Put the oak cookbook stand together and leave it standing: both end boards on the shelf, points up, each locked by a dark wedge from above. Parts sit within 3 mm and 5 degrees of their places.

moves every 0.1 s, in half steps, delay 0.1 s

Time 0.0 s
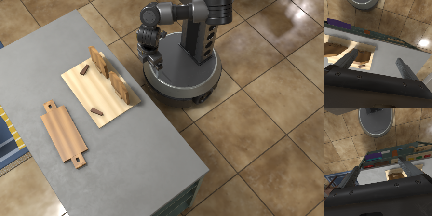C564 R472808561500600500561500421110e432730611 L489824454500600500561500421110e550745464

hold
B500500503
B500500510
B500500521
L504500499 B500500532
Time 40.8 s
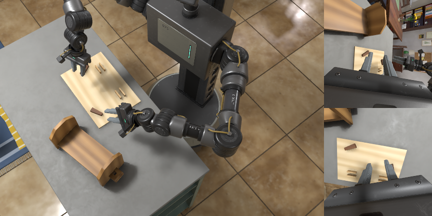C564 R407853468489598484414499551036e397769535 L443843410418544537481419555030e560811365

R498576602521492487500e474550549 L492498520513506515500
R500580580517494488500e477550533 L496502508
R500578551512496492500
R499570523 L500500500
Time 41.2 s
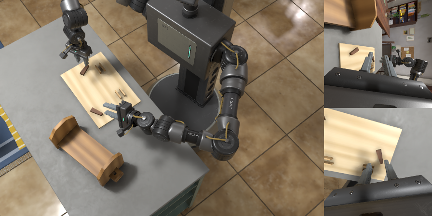C564 R407868489499600498411500545036e391779547 L441843415416530546494412546030e560820365

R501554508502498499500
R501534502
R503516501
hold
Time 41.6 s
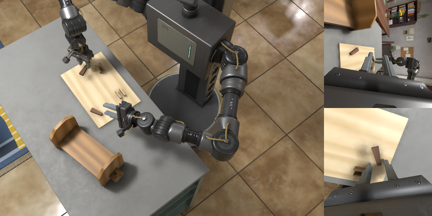C564 R407879492501600500410501544036e388786546 L441843415416530546494412546030e560820365

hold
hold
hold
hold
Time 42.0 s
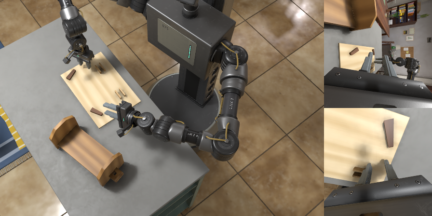C564 R407880493501600500410501544036e388787546 L441843415416530546494412546030e560820365

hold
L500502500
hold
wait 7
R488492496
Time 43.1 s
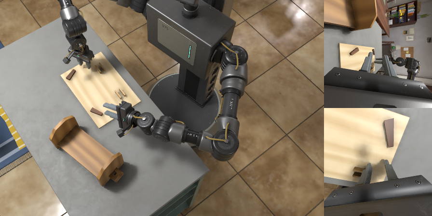C564 R407880493501600500410501544036e388787546 L441843415416530546494412546030e560821365

R475486487500502500500
R454480477501504502500
R440480472501504502500
R437494470e501494485
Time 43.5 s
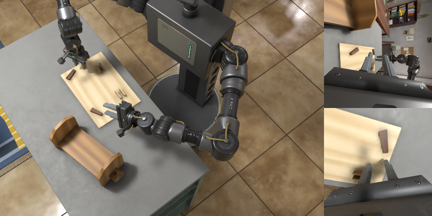C564 R400877489500600500411500545036e389786545 L441843415416530546494412546030e560821365

R448512477500502500500
R468520486501502502500
R485520492
hold
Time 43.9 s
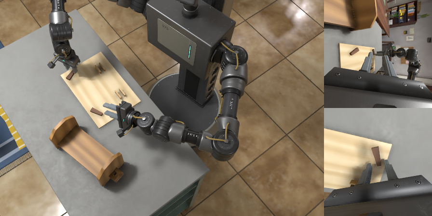C564 R391879485500600501412500547036e388786542 L441844415416530546494412546030e560821365

R500504500
hold
hold
R500506500498502501496
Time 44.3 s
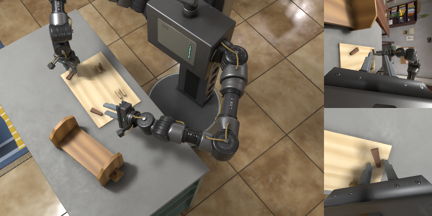C564 R391880485500600501412499547036e388787541 L441843415416530546494412546030e560821365

R501512502
R503520501
R502522499499500498500
R500520500
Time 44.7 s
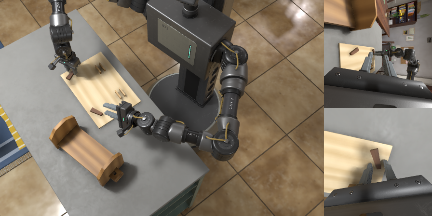C564 R391883485500600500412500548032e388789541 L441843415416530546494412546030e560821365

R500514500
R500508500
R500502500
hold
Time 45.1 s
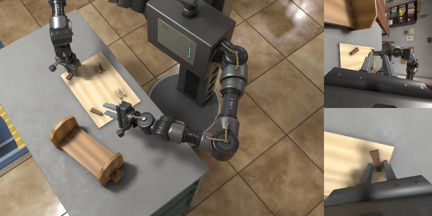C564 R391886485500600500412500548032e387791541 L441843415416530546494412546030e560821365

R500500500500500500468
hold
hold
hold
hold
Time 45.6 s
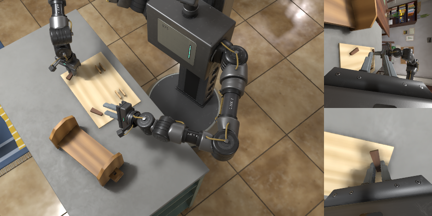C564 R391886485500600500412500548016e387791541 L441843415416530546494412546030e560821365

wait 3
R500488500
R502476499
R506454492496494501500
R513436481492488503500
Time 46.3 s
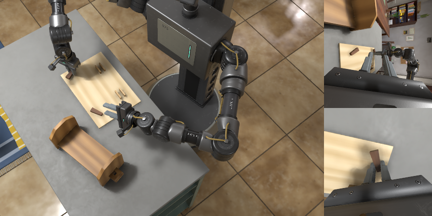C564 R391883485500600499412500547016e387790541 L441844415416530546494412546030e560821365

R524424458489476506500e516454497
R538424437484466508500e518452483
R551434413480456509500e518458471
R559446400475452508500e516468461
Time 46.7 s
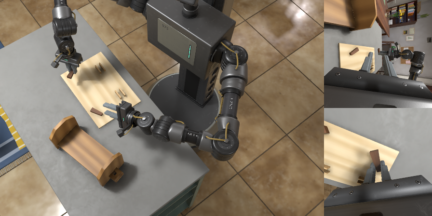C564 R397867475497599489404500529016e390781541 L441843415416530546494412546030e560821365

R565458394475450508500
R568464388475450508500
R569470386473450509500
R570472388473450507500e516494440
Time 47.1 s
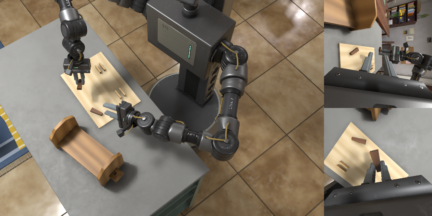C564 R410859452497596472400495494016e394776530 L441843415416530546494412546030e560821365

R568472395475454506500
R562472403477458508500
R547476425481468506500
R530484452487478504500
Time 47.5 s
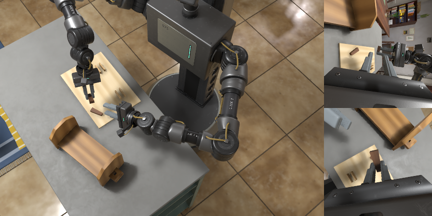C564 R423853431504590456408486464016e397775518 L441843415416530546494412546030e560821365

R514492478494488500500
hold
hold
hold
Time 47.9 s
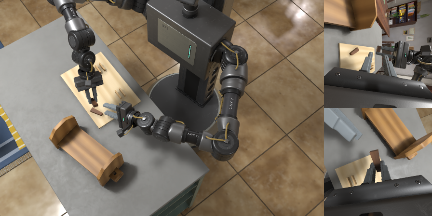C564 R426852427507588453411484458016e398775515 L441843415416530546494412546030e560821365

hold
L493502504500502500500
L483504512
L468508519
L461510522499500498500
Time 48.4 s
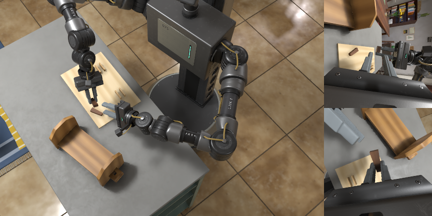C564 R426852427507588453411484458016e398775515 L439844417417530547494412546030e558821365

L461512522
L467512520
L477508514
L485504507
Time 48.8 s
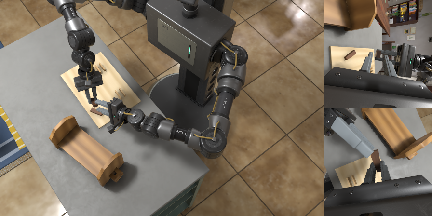C564 R426852427507588453411484458016e398775515 L431847421417531547493412546030e549822367

hold
hold
hold
L501500502500500500470
hold
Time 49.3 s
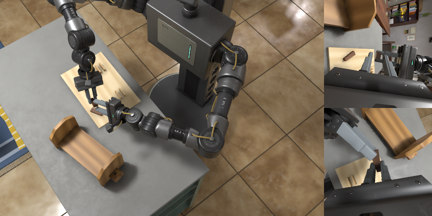C564 R426852427507588453411484458016e398775515 L430847422417531547493412546030e547823368

hold
hold
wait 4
R500498500500500500521
hold
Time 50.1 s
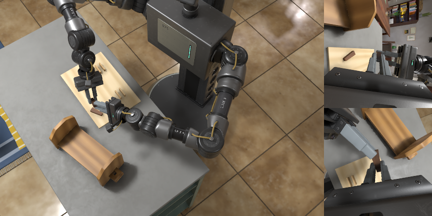C564 R426852427507588453411484458016e398775515 L430847422417531547493412546011e547823368

hold
R500500500
hold
hold
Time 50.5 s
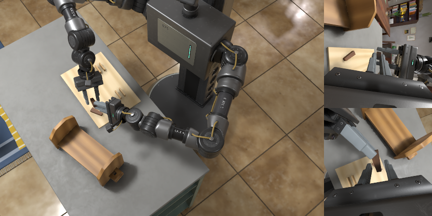C564 R426852427507588453411484458037e398775515 L430847422417531547493412546011e547823368

R501496502
R500486506
R498472513499502498494 L504498494498502501500
R494460521498502494500 L510494486494504500500
R491454522494504483500 L525490466485510501500
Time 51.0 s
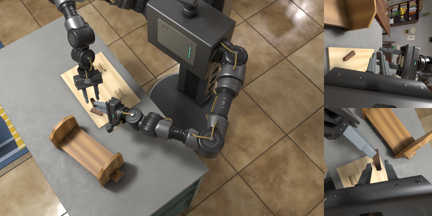C564 R426849428507588453410485458037e398774517 L430847421417531547494412547011e547823368

R483452518489508468500e475516570 L542482442475520500500
R476458510487512454500 L557476413465528501500
R469466502483512444500 L565472400458532501500
R463472496481514437500 L569470390456534500500
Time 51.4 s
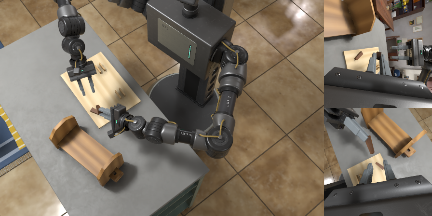C564 R423839432522582447407501464031e393777530 L438843410423538551501421561011e555814366

R458474493480516435500 L567468387454534501500e530408507
R455476492481516437500 L565470381454536501500
R458478493480514441500 L563474380454536501500
R465480495483512451500 L558482377454534501500
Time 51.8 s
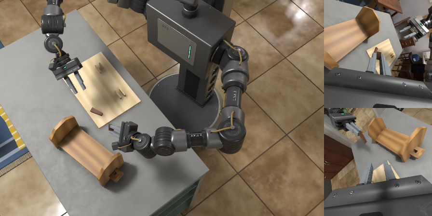C564 R414834431547558433412538471031e386794542 L452837387435554553520444581011e562797366

R475486496488508464500 L548492374454534501500
R486492496493504479500 L530514382453534499500
L509544396451536500500
L485572425454534501500
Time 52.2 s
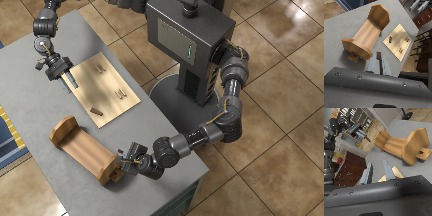C564 R409831430555538426423558472031e384805547 L462836361447570548541472587011e555783372

R502500499 L465594459458530501500
L458594489466522501500
L464582506479514501500
L474558511490508501500
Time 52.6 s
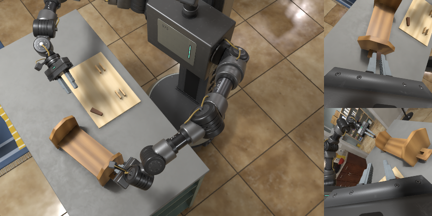C564 R408831430556537426424558472031e384805547 L456853351456582537560496580011e539787376

L486538509
L493520504498500501500
L497508503
hold
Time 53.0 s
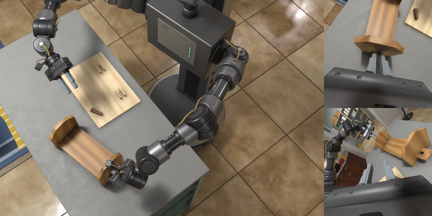C564 R409831430556537426424558472031e384805547 L453862353456583535562500578011e536792376

hold
hold
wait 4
L499502503
L497506503
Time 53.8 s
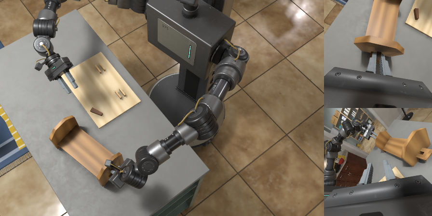C564 R409831430556537426424558472031e384805547 L453862353456583534562500578011e536792376

L495508504
L497508503497502499500
L499510503
L499510503500500500500
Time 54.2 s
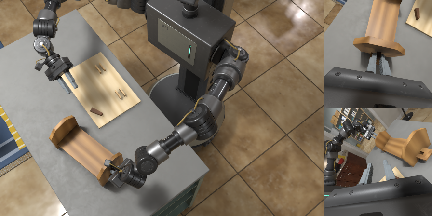C564 R409831430556537426424558472031e384805547 L452863354457583534562500578011e535793377

L501512502
L500512500
L500512500
L498510501
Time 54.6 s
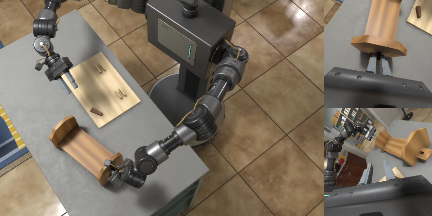C564 R409831430556537426424558472031e384805547 L452866354457583534563500578011e535794376

L500510500
L500512500
L500512500
L500512500
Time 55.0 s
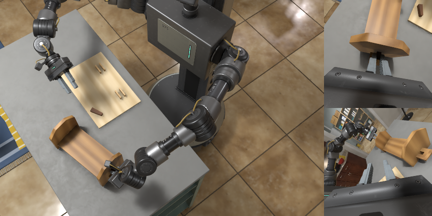C564 R409831430556537426424558472031e384805547 L451868354457584534563500578011e534795376

L501512502
L499512503
L498510501
L500510500
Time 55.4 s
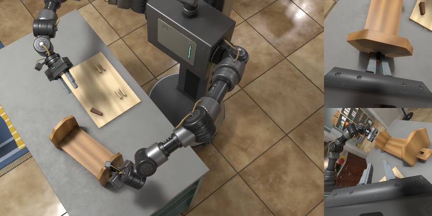C564 R409831430556537426424558472031e384805547 L451871354457583534562500578011e534797376

L500510500
L500512500
L498512501
L499510503
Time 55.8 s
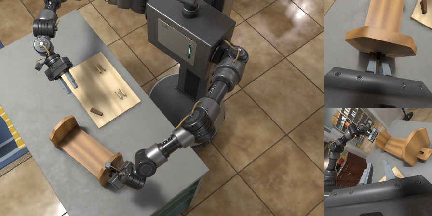C564 R409831430556537426424558472031e384805547 L451873354457583534563500578011e533798376

L501508502
hold
hold
hold
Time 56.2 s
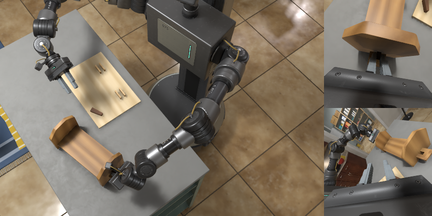C564 R409831430556537426424558472031e384805547 L451875354457583534562501578011e534799375

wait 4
L498502501
hold
L498502501500500500519
hold
hold
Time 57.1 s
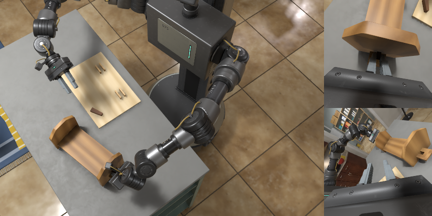C564 R409830430556537426424558472031e384805547 L451875354457583534562500578012e533799376

hold
L502496499
L505488496
L510476492500500500506
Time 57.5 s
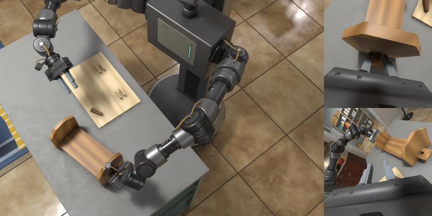C564 R409831430556537426424558472031e384805547 L451875354457583534562500578030e533800376

L517456488e514478497
L523436486e520466497
L523412494500498500500
L523398507499496498500
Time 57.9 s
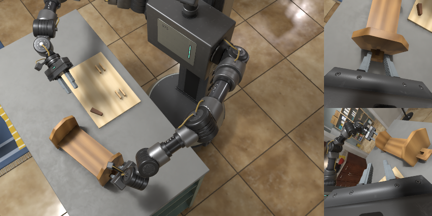C564 R409831430556537426424558472031e384805547 L455864352457583534562500578036e536795375

L515392531499494498500
L502400556499494498500
L484424585500494500500
L471452607500494500500
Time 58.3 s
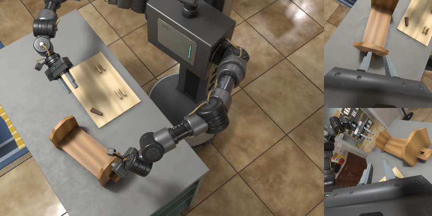C564 R409830430556537426424558472031e384805547 L456843360456584531559501581036e544780377

L460484619499492498500
L452508622499492498500
L448530621502494499500
L447542619502494499500
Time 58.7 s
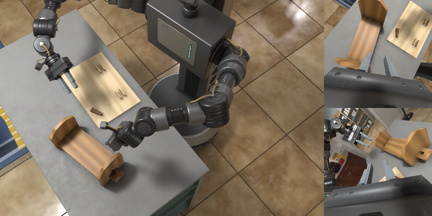C564 R409830430556537426424558472031e384805547 L448841384455584528554501584036e545774380

L449550612500492500500
L449556610500492500500
L450562608500494500500
L451568605500494500500
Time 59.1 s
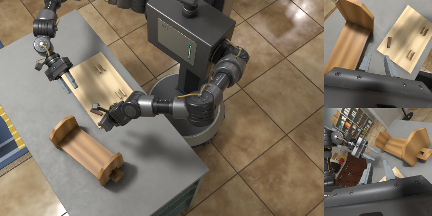C564 R409831430556537426424558472031e384805547 L438850405454585526550500587036e534778383

L456576595500494500500
L464580582500494500500
L475578557500494500500
L486572534e463540517
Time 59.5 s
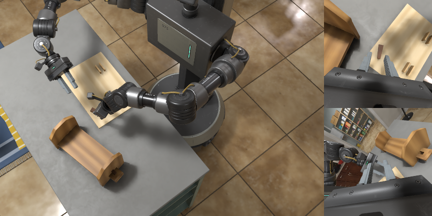C564 R408831430556537426424558472031e384805547 L429868427453585524546500589036e519787389

L494552515e480526509
L499532504e492520501
L502516499
hold
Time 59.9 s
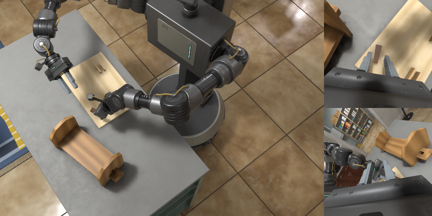C564 R409831430556537426424558472031e384805547 L427877430453585524545500589036e514794391

hold
hold
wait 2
L500506500500500500496
L500512500
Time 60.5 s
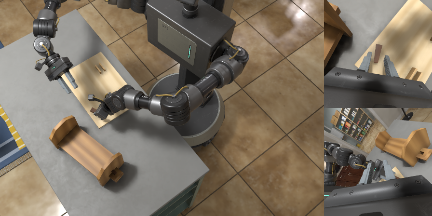C564 R409831430556537426424558472031e384805547 L427878430453585524545500589036e514794391

L500520500
L499524498
L501522497500498500500
L502516499
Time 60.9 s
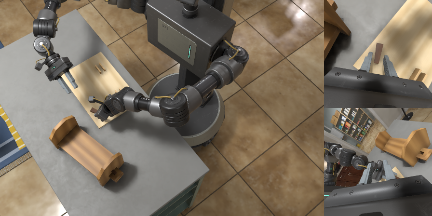C564 R409831430556537426424558472031e384805547 L427883430453585524545500589032e513797391

hold
hold
hold
L500500500500500500468
hold
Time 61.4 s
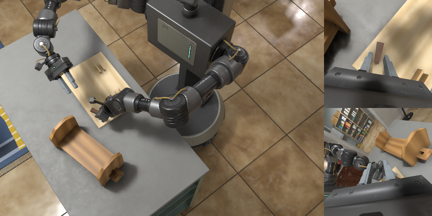C564 R409831430556537426424558472031e384805547 L427884430453585523544500590032e513798391

hold
hold
hold
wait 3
L500490500
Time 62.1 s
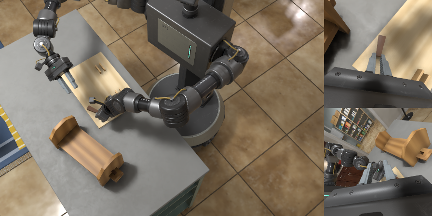C564 R409831430556537426424558472031e384805547 L427884430453585523544500590013e513799391

L499478498501500502500
L499460498500498506500
L497446497498496513500
L493432492494490527500
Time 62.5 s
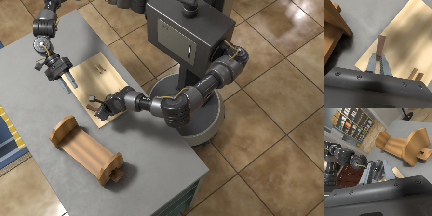C564 R408831430556537426424558472031e384805547 L427880429451584523544501590013e514796390

L489426487493484541500
L487422479491480554500
L485422475491480560500e547508463
L486420471489478563500
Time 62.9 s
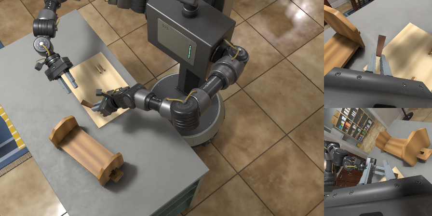C564 R409830430556537426424558472031e384805547 L425863426425565511529518594013e522792385

L488420470489476563500
L490424472491478560500
L493432473491480554500
L496450476493484542500
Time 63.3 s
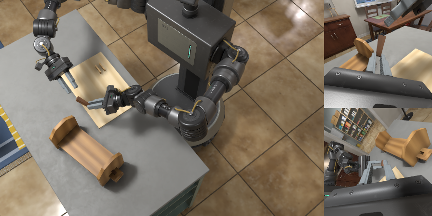C564 R409831430556537426424558472031e384805547 L422847420404528494504532595013e529799378

L497468484495488529500e496542495
L498484494e494520502
hold
hold
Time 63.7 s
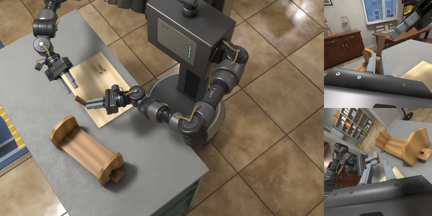C564 R409831430556537426424558472031e384805547 L422841418402511487491534593013e530808376

L500500500
hold
R503500497
R509500489498498501500
R516502480497498503500
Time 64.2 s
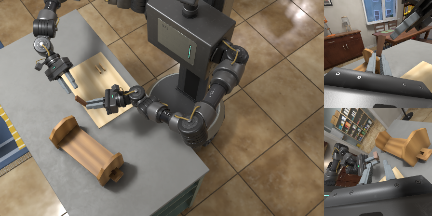C564 R409831430556537426424558472031e384805547 L422841418401511487492534593013e530808376

R523508469497498503500
R526510466497498503500
R526512466
R521510474
